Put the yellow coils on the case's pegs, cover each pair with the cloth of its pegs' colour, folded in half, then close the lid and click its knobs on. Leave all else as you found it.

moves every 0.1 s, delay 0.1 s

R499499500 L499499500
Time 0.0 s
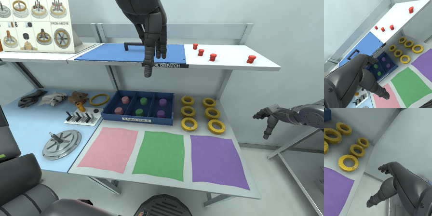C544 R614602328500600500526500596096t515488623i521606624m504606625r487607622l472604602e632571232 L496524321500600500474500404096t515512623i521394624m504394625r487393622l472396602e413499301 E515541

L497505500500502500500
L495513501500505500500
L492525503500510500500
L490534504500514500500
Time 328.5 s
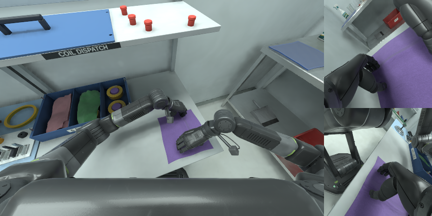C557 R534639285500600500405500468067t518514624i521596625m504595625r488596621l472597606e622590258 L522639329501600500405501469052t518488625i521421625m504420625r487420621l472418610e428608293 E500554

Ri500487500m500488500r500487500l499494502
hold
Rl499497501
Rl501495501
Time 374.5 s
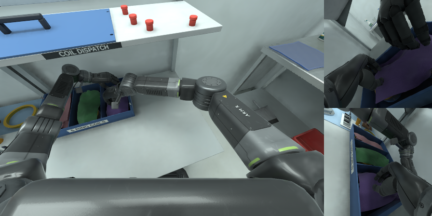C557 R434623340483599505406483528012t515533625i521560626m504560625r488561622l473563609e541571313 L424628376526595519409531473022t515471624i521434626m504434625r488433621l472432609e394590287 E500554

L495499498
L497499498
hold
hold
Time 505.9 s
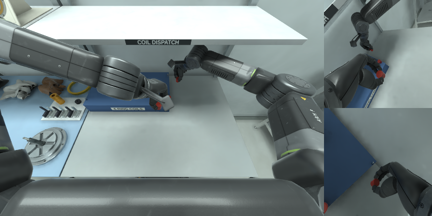C557 R525611380500600500475500597019t516530624i524564625m507564625r490542556l478542551e594564306 L495588314500600500446500416019t515470624i524436626m506436625r490458556l478458551e406517303 E500554

R493498509 L474547504500492500500e486533503
R493499509 L466539508501490500500e476531495
R492498508 L456525513501488500500e466522482
R492498508 L449512518500486501500e460513472
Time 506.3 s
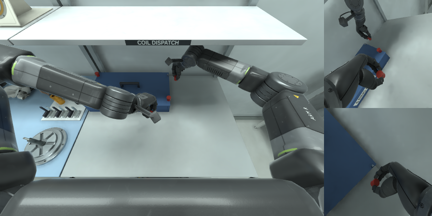C557 R522612385500600500475500597019t516530624i524564625m507564625r490542556l478542551e588564309 L482608317500600500458500409019t515470624i524436626m506436625r490458556l478458551e396533302 E500554

R493500508 L446505520500485501500e459508466
R493498509 L447501521500486500500e461506462
R494498509 L447501522501486500500e464506461
R494501508 L446502521500486500500e469508461
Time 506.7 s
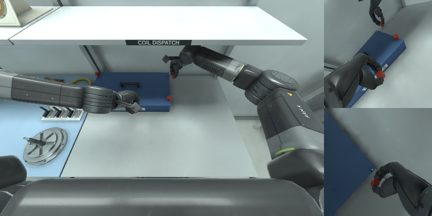C557 R519611388500600500475500597019t516530624i524564625m507564625r490542556l478542551e584563311 L461609326500600500477500403019t515470624i524436626m506436625r490458556l478458551e380535288 E500554

R494499509 L447501521500485501500e474508465
R493498509 L446500521500485501500e479508467
R494499509 L446501520500486500500e481511467
R494501509 L446501518500486500500
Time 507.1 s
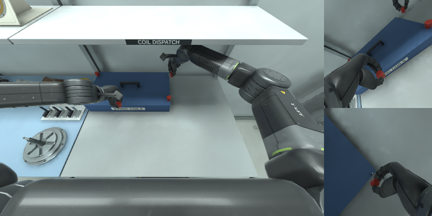C557 R517611392500600500475500597019t516530624i524564625m507564625r490542556l478542551e579563313 L439610334500600500496500400019t515470624i524436626m506436625r490458556l478458551e371539274 E500554

R494500509 L445501517501486501500
R494499509 L446499516501487501500t501492498i499506498
R495500509 L446499516500487501500
R495500509 L447499516500487500500
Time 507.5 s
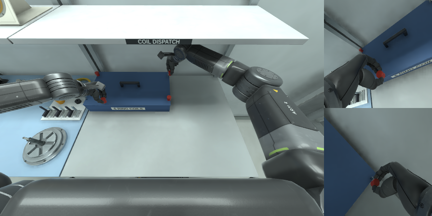C557 R514611396500600500475500597019t516530624i524564625m507564625r490542556l478542551e574563314 L417610341500600500515500401019t515470624i523436625m506437625r490458556l478458551e366543263 E500554

R494500509 L447500516500486500500
R494500509 L450501514501486500500
R495500507 L457501512500490501500
R497500506 L465501509500494501500
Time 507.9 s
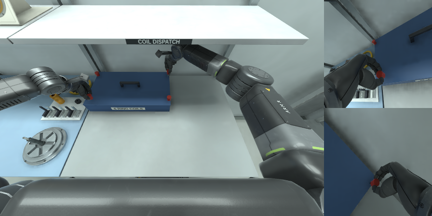C557 R512612400500600500475500597019t516530624i524564625m507564625r490542556l478542551e569563315 L398611348501600500532500405019t515470624i523436625m506437625r490458556l478458551e365545258 E500554

R498500504 L474501507
R499500503 L482502504
L491501502
Rt502508498i499495499r500501499
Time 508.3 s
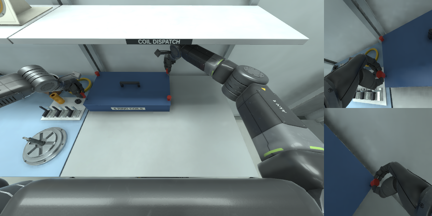C557 R511612402500600500475500597019t516530624i524564625m507564625r490542556l478542551e566563316 L389612350500600500534500406019t515470624i523436625m506437625r490458556l478458551e364546257 E500554

hold
hold
hold
hold
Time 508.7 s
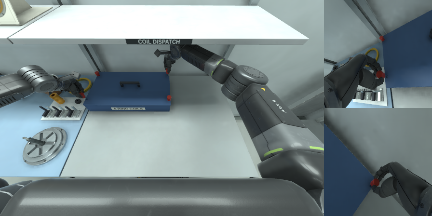C557 R511612402500600500475500597019t516530624i524564626m507564625r490543556l478542551e566563316 L389612350500600500534500406019t515470624i523436625m506437625r490458556l478458551e364546257 E500554

R503498498 L503499499
R504498498 L504498499
hold
L502498499
hold
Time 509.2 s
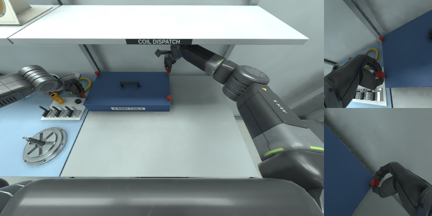C557 R512612401500600500475500597019t516530624i524564626m507564625r490543556l478542551e567563316 L390612350500600500534500406019t515470624i523436625m506437625r490458556l478458551e364546257 E500554

hold
R501500499 L501500499500500499500
R501501499501500501500 L502500500
R502501498502500501500 L502501500500500498500
R502501498502500501500t500508498 L502501500500500498500
L501500500
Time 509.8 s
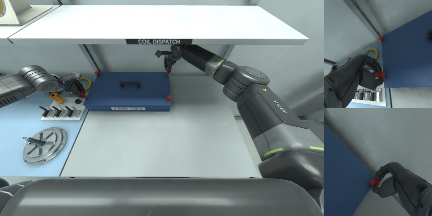C557 R512613401499600502475498597019t516530624i524564626m507564625r490543556l478542551e569564315 L390613350502600499533499406019t515470624i523436625m506437625r490458556l478458551e364546257 E500554

R501500499500500501500
hold
R501499499
hold
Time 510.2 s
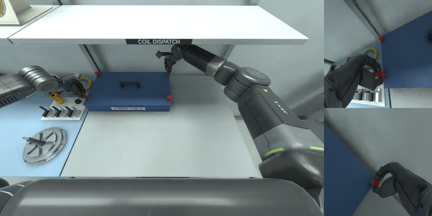C557 R512613401498600502475497597019t516530624i524564626m507564625r490543556l478542551e569564315 L390613351503600499534499406019t515470624i523436625m506437625r490458556l478458551e364546257 E500554

L501499499
R501500499 L501500499
R501501499 L501501499
R501503499 L501503499
R500504499 L501504499
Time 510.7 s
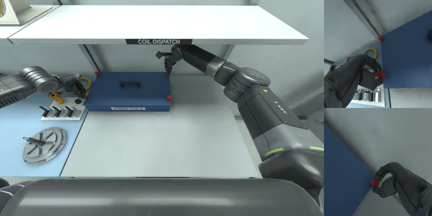C557 R512614401498600502475498597019t516530624i524564626m507564625r490543556l478542551e569564315 L390614351503600500533499406019t515470624i523436625m506437625r490458556l478458551e364546258 E500554

R501504499 L500504499
R501503499 L500504498
R501502499 L500505498
R500501499
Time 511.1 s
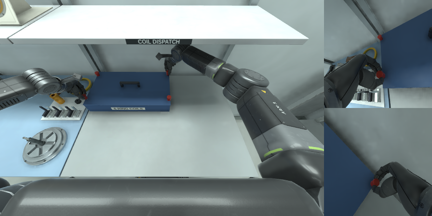C557 R512616401498600502475498597019t516530624i524564626m507564625r490543556l478542551e568565315 L390616351503600500534499406019t515470624i523436625m506437625r490458556l478458551e365546258 E500554

hold
hold
hold
hold
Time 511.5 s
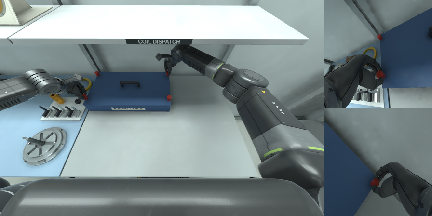C557 R512616401498600502475498597019t516530624i524564626m507564625r490543556l478542551e568565315 L390616350503600500534499406019t515470624i523436625m506437625r490458556l478458551e365546258 E500554

Rt500512497i498493498m500495499r500500501 Lt500487496i500506498m500506498r500500501
R502499499t502525490i498486495m499489495r500499502l501499501 Lt502472490i498514496m500512495r500500502l501501501
Rt504539480i497479491m499482491 Lt505457478i497522491m499520490
R501500499t505541479i497478491m499480490r499500500 L501499499t507454475i496524490m499523488r499500500l501500500
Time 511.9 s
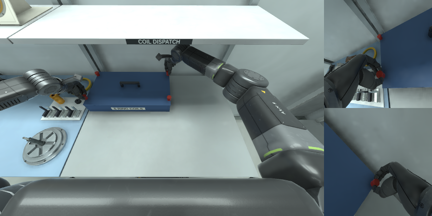C557 R512616401499600502475498597017t515532624i524563625m507563625r490542557l479541552e569565315 L390616350503600500534499406017t515468624i524437625m506437625r490458558l478459552e365546258 E500554

R501501499t506540479i496477490m499479490l500501499 L501501499t506457477l500499499
R501503499m497480490 L501502499t506460479i497523490m501520490r500499498
R501504499t506537482i496480492m495482492r500501499 L501503499t505463481i499522491m503516492
R500505499t505533485i497483493m496485493 L501504499t503466484i498520492m501514493
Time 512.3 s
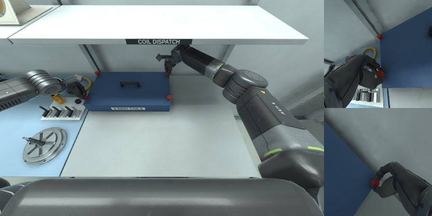C557 R512617401498600502475498597016t514531624i522563625m505562625r489543557l478542551e568566315 L390617350502600500534499406016t516469624i526438625m510438624r490457556l478458551e365546258 E500554

R501506499t505529487i499484494m500487494 L503505499t502470488i496515495m496514494
R502508499t504527489i499485495m500488495 L502506499t502474490i497513496m498512495
R501511499t503526490m500488495 L502509499t503476492i498512496m499511496
R501513499t503525490i498486495 L502511499t503478492m499510496
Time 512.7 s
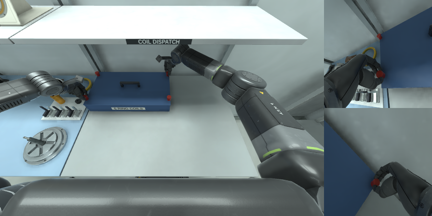C557 R511618402498600503475496597017t515531624i523563625m506563625r490543556l478542551e567567316 L390618352502600501534500406017t514469624i524437625m506438625r490457556l478458551e365547260 E500554

R501515499i498485495 L501513499m500510496
R501517499t503527490 L501514499t504475491m500511496
R501519499t503530487i497484494m499485493 L501515499t505468487i498515495m500514495
R501520500t504534485i497482493m499483492 L502516500t506462482i497518493m500517492
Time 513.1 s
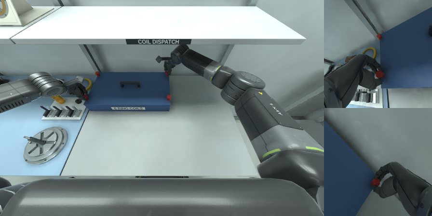C557 R511618403498600504475495597017t515531624i524563625m507563625r490543556l478542551e567567316 L390619352503600501533501406017t514469624i524437625m505438624r490457556l478458551e364547261 E500554

R501521500t504535484i497481493 L502516500t506461481i497519493m500518492
Rt505538481i497480492m499481491
Ri496480492
hold
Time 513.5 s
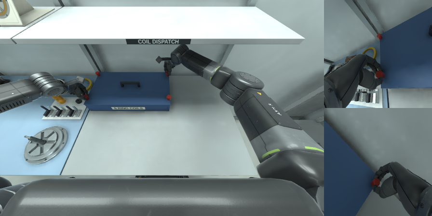C556 R511619404498600504475495597016t516531623i525562625m509563624r490543556l478542551e566568317 L389619353502600502534501406016t514469624i524438625m506438624r490457556l478458551e364547262 E500554

R500520499t504538482m496481492 Lt506463483i497518494m499517493
Lt506465484i497517494m499516493
Rt505536483i497481493m497482492
Lt505468486i497515494m501514494
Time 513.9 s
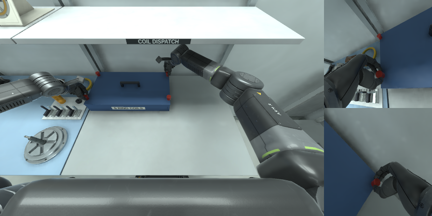C556 R511619404498600504475495597016t514532623i525562625m505562624r490543556l478542551e566568317 L390619353503600502534501406016t513469624i524438625m504439624r490457556l478458551e365547263 E500554

R502518500t506535484i497482493 L501515499t505469487i497515495m501513495
R501516500 L501513499
R501514500t505534485m500483493 L501511499t505467486
R502511500 L502509499
R502507500 L502506499
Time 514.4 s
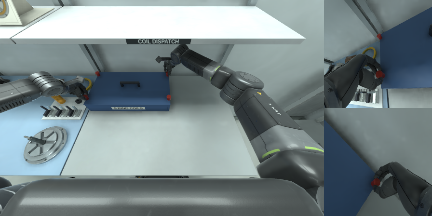C556 R511619403498600504475496597016t514531623i525562625m506563624r490543556l478542551e566568317 L389619353503600501534500406017t513469624i524437625m505438624r490457556l478458551e364547262 E500554

R501504500 L502503499
R501501500t505533486i496483494 L502500499
R502498499i496484494m499484493e502495501 L502498499
R502495499t505532486 L502496500t505469487
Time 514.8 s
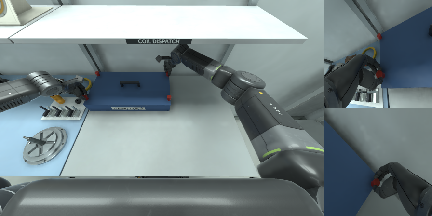C557 R511618402499600502475497597016t514531623i525562625m506563625r490543556l478542551e568567315 L390618351503600500534499406016t514469624i524437625m505438625r490457556l478458551e365547259 E500554

R502494499t504531487 L502495500t505470488i498515495
R502493499t504530487i497484494m499485493 L502494499t504471488
Rt504529488i497485494 L502494499i498514495m500512494
Rm500486494 Lt503473490m500512495
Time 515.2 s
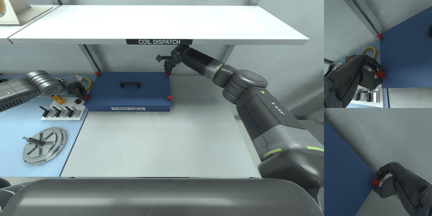C557 R512618401499600502475498597016t514531624i524562625m505563625r490543556l478542551e569566314 L390618350503600499534498406016t514469624i525437625m505438625r490457556l478458551e365547258 E500554

Rt504528489i497485495 Lt503474490i497513496
Lt503475491i497512496m501511495
Lt503476491
R501494499t503526490i497486495m499487494 Lt503477491i498511496m500510495
Rt502525490i497487495 Lt503477492
Rt502518494i498491497m500491496 Lt502483495i499508498m500508497
R502497499t501506498i500497499m501497499 L502497499t501494499i499503499m501503499
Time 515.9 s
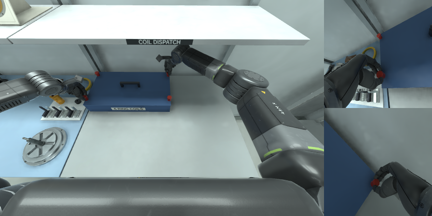C557 R512618401499600502475498597017t514531624i524562626m506563625r490543556l478542551e569566314 L390618350503600499534499406017t514469624i524437625m505438625r490457556l478458551e365547257 E500554

R502499499t501500500i500501500m501501500 L502499499t500501500i500499500m501500500
Rt500499500m500502500 Lm500499500
R501501498t500499500i500502500m500502500 Lt500501500i500498500m500498500
Rt500498500i500502500m500503500 Lt500502499i500497500m500498499
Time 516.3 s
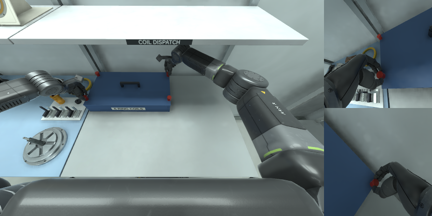C557 R512617402498600503475497597021t515529624i524565626m506565625r490543556l478542551e569566315 L390617351503600500533499406021t514471625i524436625m506435626r490457556l478458551e365547259 E500554

R500502499t500495500i500506500m500505500r500499501l500499501 L500501499499500500500t501506499i500494500m500495499r500501501l500501501
R501498499t500492500i499509500m500509500r500500503l500500503 L500498498t501509500i500491500m500490500r500500503l500500503
R501493499m500506500r500499504l501498505 L500493498t501507500i500494500r500501504l500501504
R501488498i499504500m500504500r500499503l500499503 L501488498m500496500r500503505l501503504
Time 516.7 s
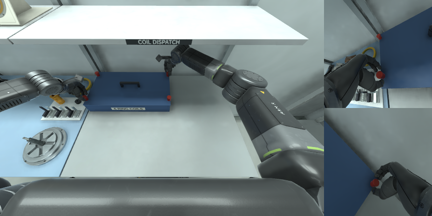C557 R512617402498600502475497597036t515522624i524573626m507572625r490543559l478541554e568566315 L390617351503600499533498406037t514479624i524427625m506426625r490457559l478459554e365547258 E500554

R501485498r500497504l501498505 L501485499r500502506l501502505
R501489499r500498504 L501489499
Ri500499500l501499503 Lr500499503
Rr500500502l500500502 Lr500500502l500500502
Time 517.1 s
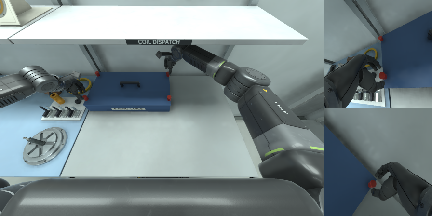C557 R512613402499600502475497597038t515520624i523574626m507573625r490540564l479539559e569564315 L390613351503600499533498406039t515480624i524427625m506426625r490459565l479461558e364546258 E500554

Rr500500502
Lt500499500
R504496495t500495501i500506500m500505500 L501497498t500506500i500494500m500494500
R508491489t500489501i500511500m500511500 L501494498t500511500i500488500m500489500
R517489480t500484500i500516500m500515500 L501490496t500516500i500483500m500484500
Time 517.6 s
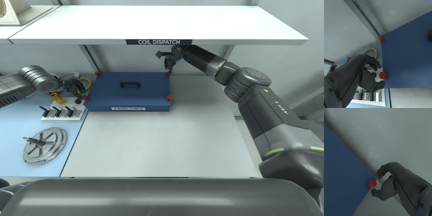C557 R513612400499600502475497597047t515516625i523578626m507578626r490540566l478539560e571564315 L390613350503600499533498406049t515485624i524421626m506421625r490460566l478461560e364546257 E500554

R526492470500501500500t500482500i500517500m500517500 L500487493t500518500i500482500m500483500
R533497462499502499500t500483499i500516499m500516499e548499485 L499487489t500516500i500485500m500485500
R534498459e548498482 L498489486500498500500
R534498459499502500500m500505500 L497492484500497501500
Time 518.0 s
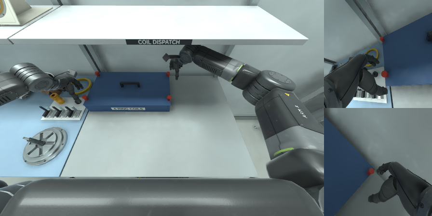C557 R522610389499600502477498597084t515497625i524597626m507596625r490540566l478539560e584564311 L390609348503600499534498406086t514503624i524402626m506403625r490460566l478461560e363546254 E500554

R534499459499502500500 L497494484500497501500
R534499459 L497495484500497501500
R534498459498501499500 L498495483500497500500
R534498460498501500500 L497495483500497500500
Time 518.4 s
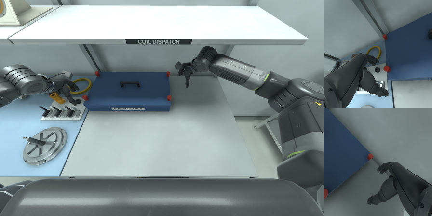C557 R536610371500600502479498598090t515494624i524599625m507599625r490540566l478539560e606564299 L388606341502600500538499408090t514506624i524401626m506401625r490460566l478461560e362548247 E500554

R535498460499502500500 L497495483
R536499461499503500500e535493466 L497495483500498501500
R537499462499504500500 L498495483500498501500
R539498464499504500500 L498495484500497501500
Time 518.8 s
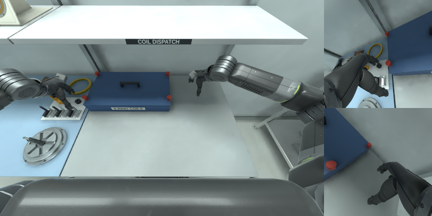C557 R550609356500600501483499599090t515494624i524599625m507599625r490540566l478539560e619562285 L386605335501600500541499409090t514506624i524401626m506401625r490460566l478461560e361551241 E500554

R539498465499504500500 L498496484
R539497465499505500500 L497496484500497500500
R539498465499505500500 L497495484
R539496465500505500500 L497495484500497500500
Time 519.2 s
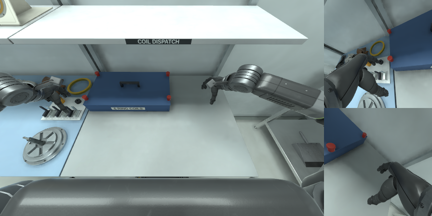C557 R565609342500600500489500599090t515494624i524599625m507599625r490540566l478539560e630558268 L385603329501600500544500410090t514506624i524401626m506401625r490460566l478461560e361553234 E500554

R539494466500505500500 L497496484e503510484
R537490466500505500500 L497496484500498501500
R538487466499505500500 L497496484500498501500
R534487469499505500500 L497497485500497501500
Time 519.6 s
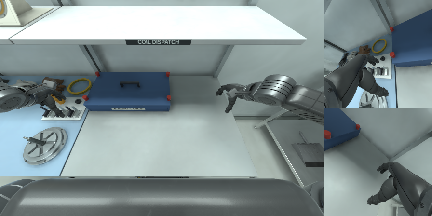C557 R579605328500600501496499600090t515494624i524599625m507599625r490540566l478539560e636552247 L383602322500600501547500412090t514506624i524401626m506401625r490460566l478461560e362557228 E500554

R528488475499504500500 L497497488
R521491482500503500500 L498497492
R516493487500502500500 L498498495499499500500
R510496492 L500499498
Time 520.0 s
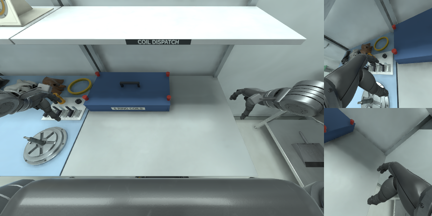C557 R588602319500600501501499600090t515494624i524599625m507599625r490540566l478539560e637547232 L382601318500600501549501413090t514506624i524401626m506401625r490460566l478461560e363558224 E500554

hold
L500500501
L500500501
hold
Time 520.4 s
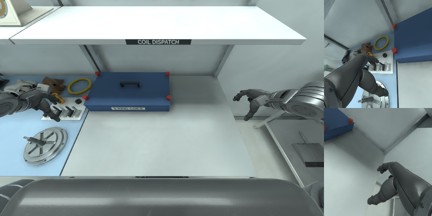C557 R589601318500600501501499600090t515494624i524599625m507599625r490540566l478539560e636546230 L382601318500600500549500413090t514506624i524401626m506401625r490460566l478461560e363558224 E500554

hold
hold
R500500502 L500500502
R500501503 L499500503
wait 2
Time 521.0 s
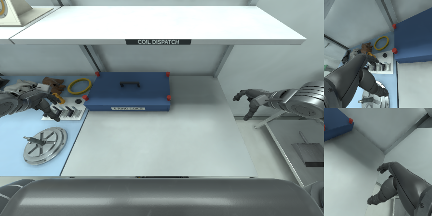C557 R589601319500600501501499600090t515494624i524599625m507599625r490540566l478539560e637546231 L382601318500600500549500413090t514506624i524401626m506401625r490460566l478461560e363558224 E500554

hold
hold
hold
hold
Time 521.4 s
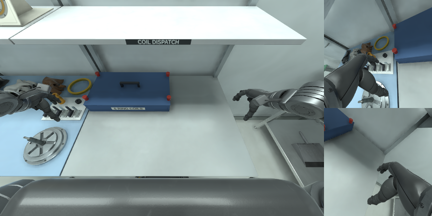C557 R589601319500600501501499600090t515494624i524599625m507599625r490540566l478539560e637546231 L382601318500600500549500413090t514506624i524401626m506401625r490460566l478461560e363558224 E500554

hold
hold
L500500501
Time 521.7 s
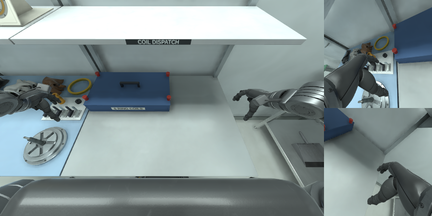C557 R589601319500600501501499600090t515494624i524599625m507599625r490540566l478539560e637546231 L382601318500600500549500413090t514506624i524401626m506401625r490460566l478461560e363558224 E500554

done
